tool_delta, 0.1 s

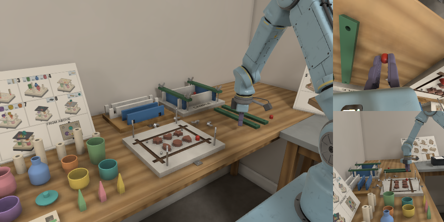R 293 410 852, 0 100 0, -30 0 -95, 15. Camera 1251, 0 39 92, 100 1 0

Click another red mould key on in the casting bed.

R448524497500500524485
